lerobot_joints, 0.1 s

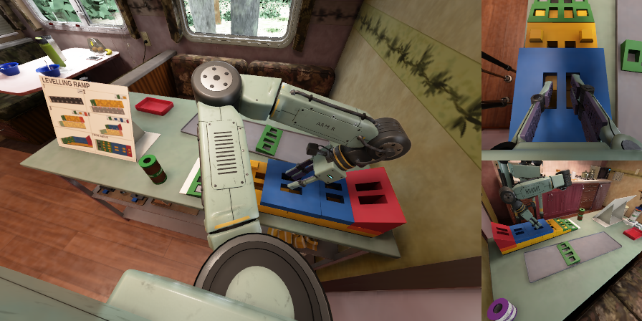R joints -31 113 89 125 -110 -111 -2, 550 -80 106, 1 55 -84, 100 -1 0, 32. Torso joints 618. Base. Head 14 50. Camera 231 18 543, 62 15 -77, 24 -97 0
{"j1.pos": -31.2, "j2.pos": 112.5, "j3.pos": 88.9, "j4.pos": 125.1, "j5.pos": -110.2, "j6.pos": -111.1, "j7.pos": -1.9, "grip.pos": 26, "t1.pos": 617.9, "forward.pos": 0.0, "left.pos": 0.0, "turn_left.pos": 0.0, "pan.pos": 13.9, "tilt.pos": 50.0}

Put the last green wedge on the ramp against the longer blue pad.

{"j1.pos": -32.5, "j2.pos": 114.3, "j3.pos": 87.3, "j4.pos": 122.3, "j5.pos": -110.6, "j6.pos": -112.8, "j7.pos": 2.5, "grip.pos": 26, "t1.pos": 618.2, "forward.pos": -0.1, "left.pos": 0.2, "turn_left.pos": 0.0, "pan.pos": 13.9, "tilt.pos": 50.0}
